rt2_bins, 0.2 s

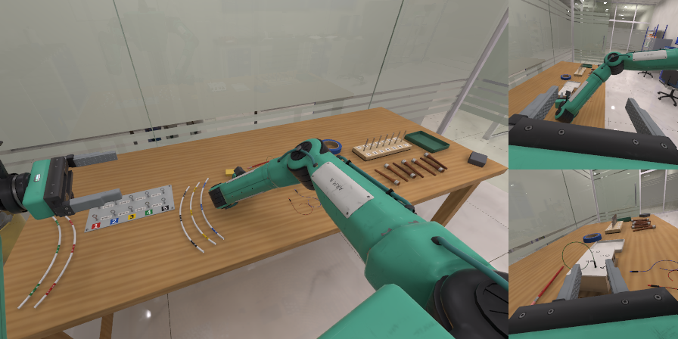R 718 -438 85, 16 -99 -3, -99 -16 -2, 40. L 577 23 366, -5 -100 -7, -99 6 -10, 110. Camera 131 -44 651, 68 -40 -61, -50 -86 0

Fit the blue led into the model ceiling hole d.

0 128 129 128 128 128 128 163 128 128 128 128 128 128 0
